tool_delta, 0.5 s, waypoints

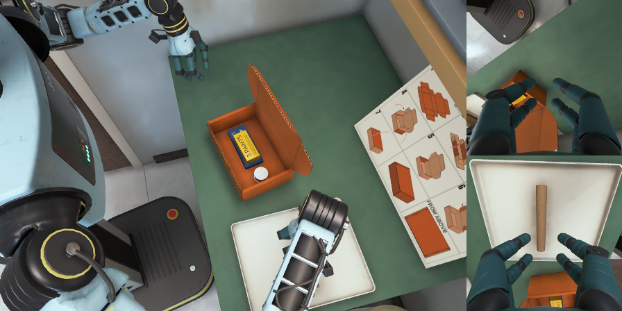R 126 794 162, 0 100 1, -96 0 -27, 39, tips 19 -28 131, 19 28 131, -19 28 131, -19 -27 131. L -129 744 612, 22 96 -16, 29 9 95, 24, tips 19 20 131, 19 -20 131, -19 -20 131, -19 20 131. Base. Camera 901, -4 90 43, 100 4 0

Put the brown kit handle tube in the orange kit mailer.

R523491504500500504501t500500500i500501500m500501500r500499500 L500500500500500500501t500500500i500500500m500500500r500500500 B500500500
